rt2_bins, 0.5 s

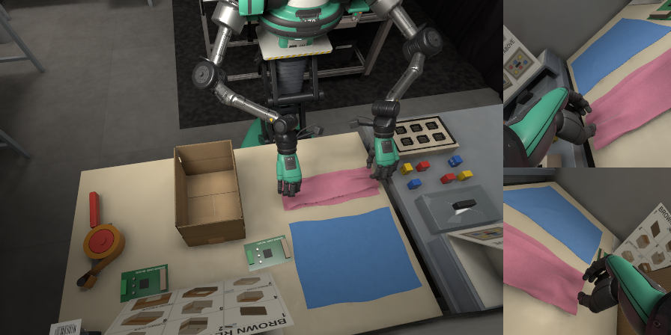R 578 -147 868, 0 -1 -100, 100 -1 0, 27, tips 15 28 124, 21 68 125, 4 71 125, -12 70 122, -28 73 109. L 570 145 866, 0 1 -100, -100 0 0, 24, tips 16 -30 123, 21 -68 125, 4 -70 125, -12 -70 122, -27 -73 109. Base. Camera 983 -354 1711, -50 9 -86, 17 99 0

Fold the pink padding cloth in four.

0 117 129 101 128 128 128 182 128 119 130 128 133 129 128 127 128 128 128 128 128 126 128 115 128 103 128 128 128 196 128 128 128 128 129 128 128 130 128 128 128 128 128 130 128 128 128 128
